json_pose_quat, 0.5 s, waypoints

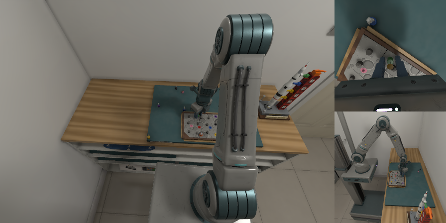R 485 28 46, -1 1 -100, 67 -74 -1, 24. Base. Camera -5 157 755, 57 6 -82, 10 -99 0
{"arm": {"position": [0.485, 0.028, 0.046], "rotation": [0.004, -0.932, -0.361, 0.002], "gripper": 0.024}, "base": [0.000, 0.000, 0.000]}

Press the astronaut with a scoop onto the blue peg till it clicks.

{"arm": {"position": [0.487, 0.029, 0.091], "rotation": [0.004, -0.931, -0.365, 0.002]}, "base": [0.000, 0.000, -0.001]}
